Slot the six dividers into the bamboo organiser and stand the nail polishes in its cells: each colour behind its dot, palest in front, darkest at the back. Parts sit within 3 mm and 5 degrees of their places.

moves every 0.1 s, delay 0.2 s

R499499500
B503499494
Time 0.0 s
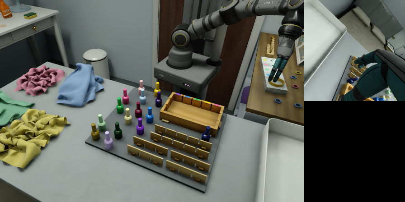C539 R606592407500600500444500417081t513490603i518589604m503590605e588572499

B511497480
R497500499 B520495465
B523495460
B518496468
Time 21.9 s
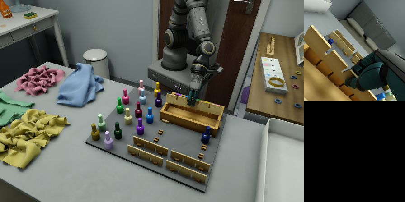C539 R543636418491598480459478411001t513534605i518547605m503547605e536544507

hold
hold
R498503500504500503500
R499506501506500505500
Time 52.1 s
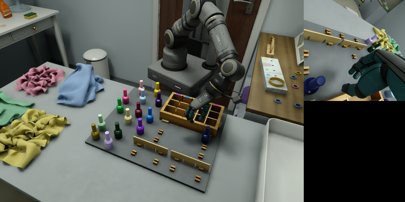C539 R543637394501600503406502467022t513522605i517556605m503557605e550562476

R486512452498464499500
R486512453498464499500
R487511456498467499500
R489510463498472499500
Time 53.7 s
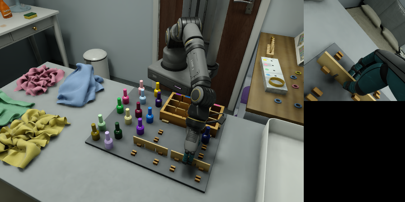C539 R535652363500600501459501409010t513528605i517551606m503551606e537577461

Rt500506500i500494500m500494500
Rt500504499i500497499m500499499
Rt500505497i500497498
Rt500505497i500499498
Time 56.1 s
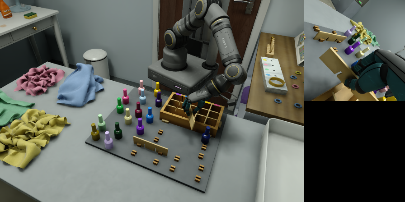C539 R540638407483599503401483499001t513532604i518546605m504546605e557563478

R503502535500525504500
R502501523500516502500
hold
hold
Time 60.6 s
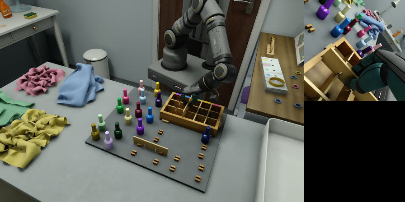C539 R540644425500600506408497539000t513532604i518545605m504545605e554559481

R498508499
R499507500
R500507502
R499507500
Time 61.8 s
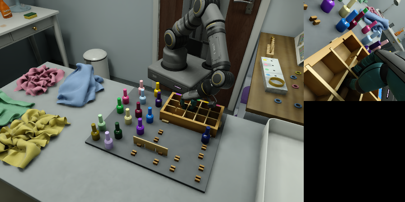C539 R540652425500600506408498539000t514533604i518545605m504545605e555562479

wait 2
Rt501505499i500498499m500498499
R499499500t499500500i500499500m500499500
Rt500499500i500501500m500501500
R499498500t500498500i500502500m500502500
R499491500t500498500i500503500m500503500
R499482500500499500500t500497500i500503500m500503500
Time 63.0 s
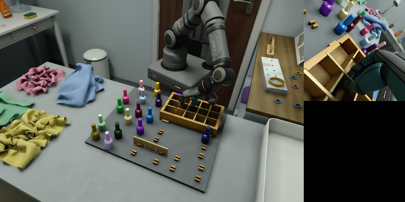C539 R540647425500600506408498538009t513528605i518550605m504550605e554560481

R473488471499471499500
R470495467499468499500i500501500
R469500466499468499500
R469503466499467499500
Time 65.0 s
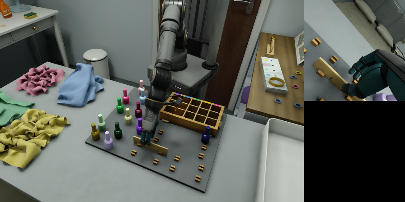C539 R501645378500600501458500409021t513522605i518557605m504556605e522563472

R500520500t499505500i500496500m500496500
R500525500i500496500
R500521500t500505500i500496500m500496500
R499512501t500505500i500496500m500496500
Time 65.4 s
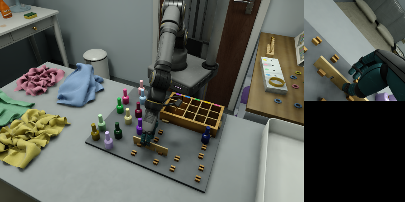C539 R501648378500600501458501409018t513524605i518555605m504554605e522564471

Ri500496500m500496500
Rt500505500i500495500m500496500
R499499500t500505500i500495500m500496500
Rt500505500i500495500m500496500
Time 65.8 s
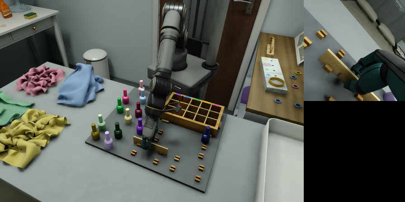C539 R501653378500600501458501409007t513530605i518550605m504550605e522566469

Rt500501500i500495500m500496500
Rt500504498i500498499m500500499
R499498501t501506497m500500499
R499492500t501507498
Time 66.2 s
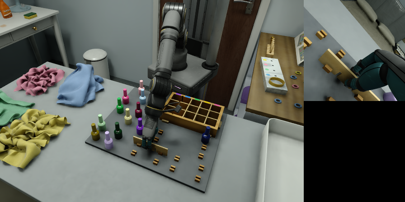C539 R501653378500600501458501409001t512532605i518546606m504546606e522566469

R499481500t501505499
R500465500t500504499i500497499
R500452502500501500500
R502449506499506501500
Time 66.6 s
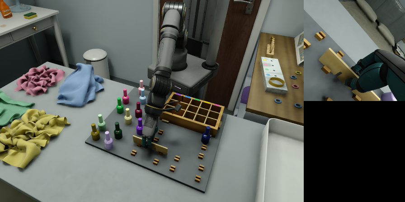C539 R501651378500600501458501409001t513534604i518547605m504547605e522565470

R507455512499514502500
R515470523499523503500
R520483533499530504500
R523494539499534505500
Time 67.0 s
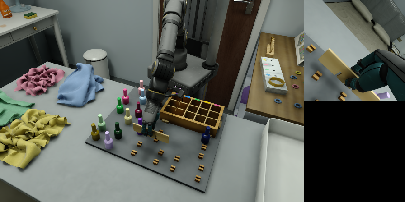C539 R502635380499600500453499412001t513533604i518547605m504547605e525559476

R524499541498535506500
R524503541498536506500
R524505541498536506500
R524507541499536506500e517501503
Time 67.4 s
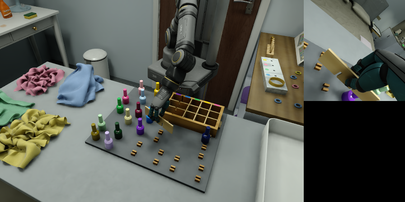C539 R509631392494600499424495436001t513533604i518547605m504547605e537554483

R524508541499536506500
R524508541499536506500
R524509541499536506500
R524510541499536506500
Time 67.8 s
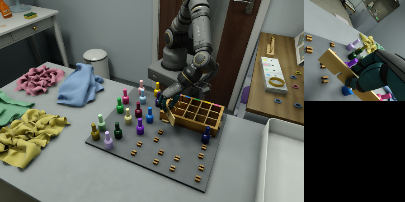C539 R518633406488599500404488473001t513533604i518547605m504547605e544553486

R524511540500535506500
R522510537500533505500
R519509532500529504500
R512506521500519503500
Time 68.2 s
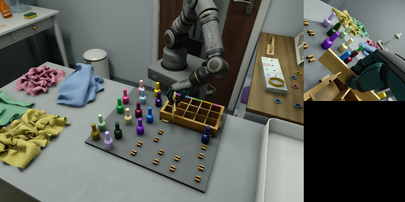C539 R526636420482598504403481515001t513533604i518547605m504547605e549555484

hold
hold
R499500501
hold
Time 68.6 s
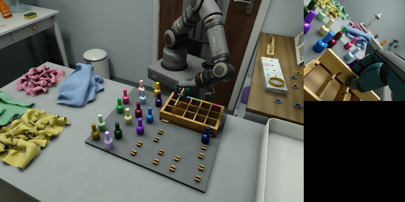C539 R531638429479597509411477540001t513533604i518547605m504547605e552558482

R499500501500501500500
R499503500501502499500
R499505500501503499500
R499506500501503499500
R500505500
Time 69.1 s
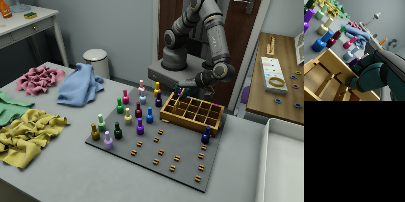C539 R531639429479597510412477541001t513533604i518547605m504547605e552558482

R500505500
R500504500
R500503500
R500502500
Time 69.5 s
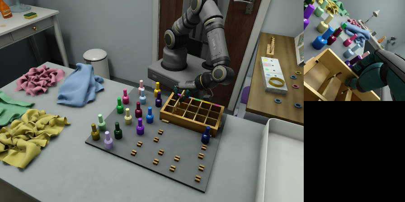C539 R531641429480597511413477543001t513533604i518547605m504547605e552559480

hold
R500501500499500499500
R499500502497500494500
R497500503495500490500
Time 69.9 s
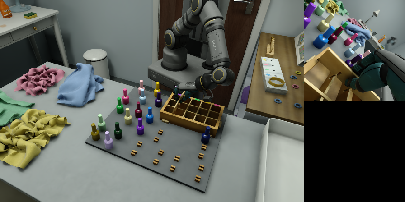C539 R532642429480597511413477543001t513533604i518547605m504547605e553560480

R495500505494500488500
R493500504495500489500
R494501501497500493500t501503499i499497499m500498499
R495501497
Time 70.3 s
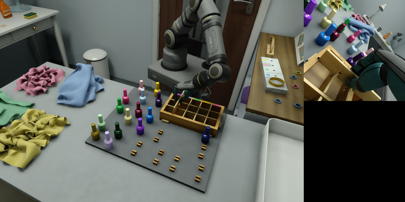C539 R531642430489599507411488544001t513533604i518547605m504547605e550557483

R499501496
R501501497
R502501500
R501501502
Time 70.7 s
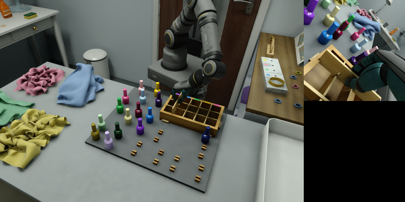C539 R530643429496600504410494544001t513533605i517546605m504547605e548555484

R499501502
R498501502
hold
hold
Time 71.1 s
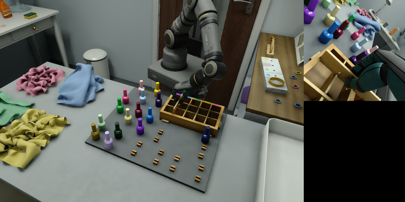C539 R531643429495600504410494544001t513533605i517546605m504547605e548555484

hold
R497501501496500497500t501506498i500497499
R497502501493500494500t501509497i500495498m500497499
R496502501t501510497i500494498
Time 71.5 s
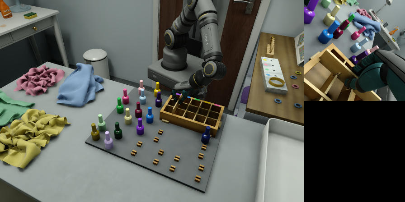C539 R531643429495600504410494544001t513533605i517546605m504547605e548555484

R498503500496500497500
R499505501
R500507502t501509497
R499507501
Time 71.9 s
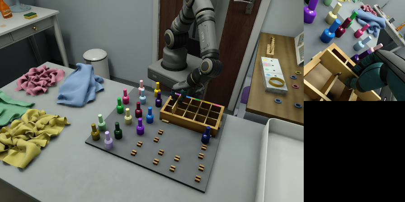C539 R530644430501600498410502544000t513534604i518546605m504547605e546554486

R498508499
R498507500
R499508502
R499507501
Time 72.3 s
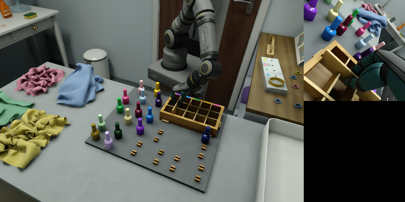C539 R530647430501600497410502544000t513534605i518546605m504547605e547554485

R498507499
R499506500
R500506502
R499505501
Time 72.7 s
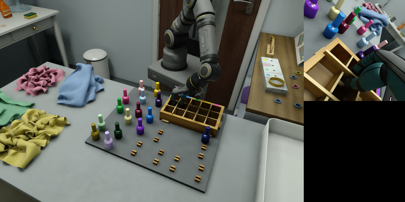C539 R530649430501600497410502544000t513533605i518546605m504547605e547555484

R498504499
R498503499
R499502500
R499501501
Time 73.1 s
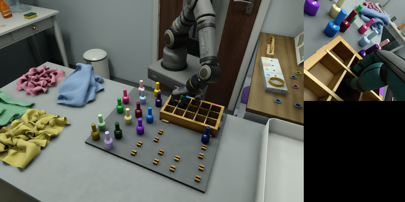C539 R530651430501600497410502544000t513533605i518546605m504547605e548556483

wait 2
Rt500507497i499496498m500498499
R499500501t500502500i500499500m500499500
Rt500499500i500501500m500501500
R499498501t500499500i500502500m500502500
R499491500t500499500i500502500m500503500
R499482500t500498500i500503500m500503500
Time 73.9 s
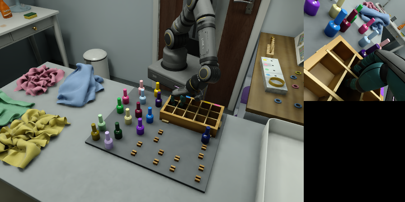C539 R530652430501600497410502544002t513532605i518546605m504547605e548556483

R499468500501500500500t500494499i500506500m500506500
R499459500t500490499i500509500m500509500
R499458500502500501500i500508500m500507500
R499465500502500501500t500494500
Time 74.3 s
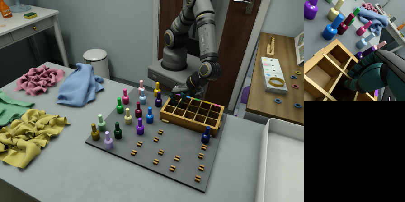C539 R530646430501600497410502544008t513530605i518549605m504550605e547554486

R499478500
hold
hold
hold
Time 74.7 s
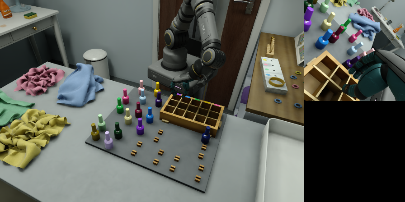C539 R530634430500600499410500544023t512521604i518557605m504557605e544551490

hold
Ri500502501m500501501
Rt500493501i500510502m500505501
Rt500482502i501518502m500516502
Rt500473500i502526499m501525501
Rt500475498i502523497m502526499
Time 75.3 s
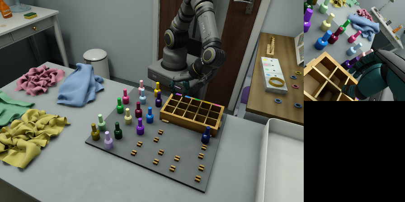C539 R530633430500600500410500544027t512520604i518560606m504559605e544551490

Rm502518498
hold
hold
hold
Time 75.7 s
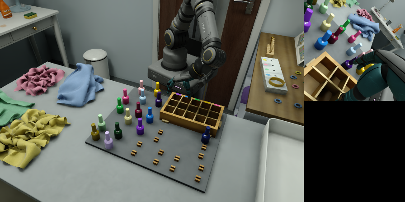C539 R530633430500600500410500544081t512492604i520588605m505586606e544551490

R490500508t500509501i500495501m500494500
R480501516t500515501i500489501m500488500
R468501526t500515501i500488501m500488500
R460502533500499500500t500512500i500488500m500488500
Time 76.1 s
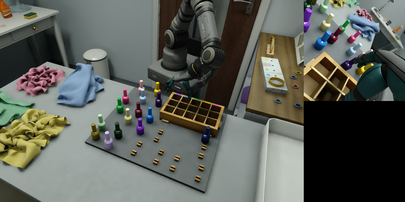C539 R529633431500600500410500544079t512494604i520586605m506586605e544551490

R456503537t500512500i500489500m500488500
R453503539500499500500t500513500i500489500m500488500
R453503539501499500500t500513500i500489500m500488500
R452503539501499500500t500504500i500488500m500489500
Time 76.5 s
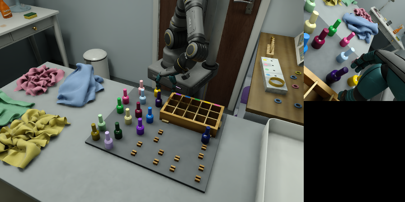C539 R515634442500600499410500543048t512511605i520571606m505571605e538547499

R454503538t500503500i500495500m500495500
R457502536500499500500t501500500i500498500m500498500
R464502531t501509498i500496499m500497499
R472501524t500502500i500497500m500498500
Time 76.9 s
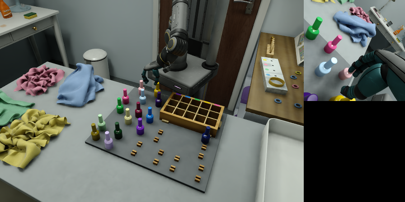C539 R499635455500600500409501542029t512518605i520560606m505560605e531544510

R483501514t500506499i500496499m500497499
Rt501512497i499493498m500493498
R497500501t500498500i500501500m500500501
Rm500502501
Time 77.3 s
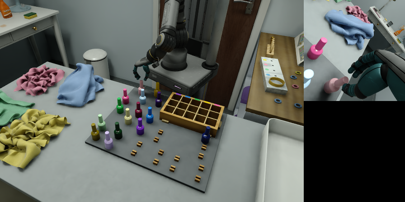C539 R490636463501600499409501542020t513524604i520556605m505557605e528544517

Rt499492502
hold
hold
hold
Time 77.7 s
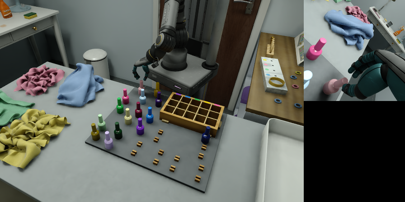C539 R490636463500600500409500542024t513521605i520558605m506558605e528544517

R499500499
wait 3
R499507500t500504500i500498500m500497500
R499514500t500507500i500495500m500495500
R500517500m500495500
